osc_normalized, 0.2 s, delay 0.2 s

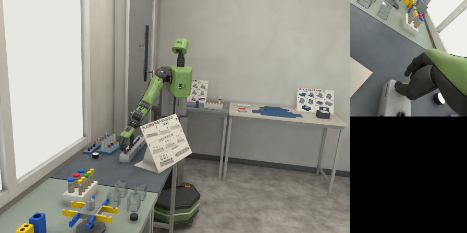R 628 -510 89, 0 -9 -100, 72 -70 6, 25, tips 34 36 120, 24 75 125, 6 76 126, -10 40 66. Base. Camera 2494 -768 803, -93 28 -25, 28 96 6

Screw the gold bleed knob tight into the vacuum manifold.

[-0.013, -0.012, -0.001, -0.065, 0.038, 0.099, 0.14, -0.049, -0.041, 0.004, 0.000, 0.000, 0.000, 0.000, 0.000, 0.000, 0.000, 0.000, 0.000, -0.002, 0.000, -0.004]
